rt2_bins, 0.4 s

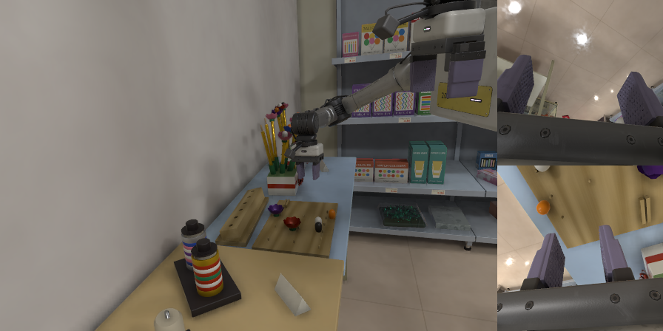R 467 -160 159, -1 7 -100, 85 -52 -5, 41. L 342 327 466, 0 0 -100, 0 -100 0, 94. Base. Camera 644 832 525, 2 -95 -30, -100 1 -9

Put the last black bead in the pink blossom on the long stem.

0 123 190 75 116 126 156 153 128 128 128 128 128 128 0 128 128 128
